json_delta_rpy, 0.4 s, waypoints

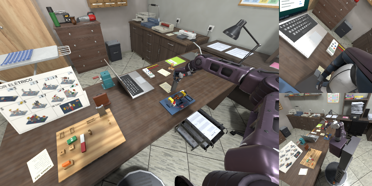R 575 -366 205, 0 1 -100, 95 32 0, 0, tips 13 30 104, 13 49 105, 6 38 53, -9 36 47, -18 36 42. Base. Head -13 46. Camera 131 -21 614, 68 -15 -72, -22 -98 0

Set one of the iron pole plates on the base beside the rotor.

{"arm": {"position": {"x": 8.0, "y": -29.1, "z": -37.1}, "rotation": {"roll": -0.4, "pitch": -0.3, "yaw": 0.0}, "thumb": {"thumb_x": 3.4, "thumb_y": 20.8, "thumb_z": -8.3}, "index": {"index_x": 3.9, "index_y": -18.9, "index_z": -8.8}, "middle": {"middle_x": -0.1, "middle_y": 0.0, "middle_z": 0.7}, "ring": {"ring_x": -0.1, "ring_y": 0.3, "ring_z": -0.3}, "little": {"little_x": 0.3, "little_y": 0.0, "little_z": 0.0}}, "base": {"forward": -0.1, "left": 0.0, "turn_left": 0.0}}
